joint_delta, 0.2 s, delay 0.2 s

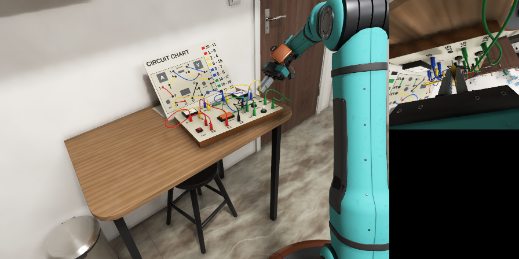R joints 17 20 95 42 97 -129, 747 -51 853, -21 75 -63, -96 -27 0, 10. Base. Camera -186 347 1298, 85 -7 -52, -17 -97 -15

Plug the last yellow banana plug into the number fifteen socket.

R500505508498491490490 B500500500
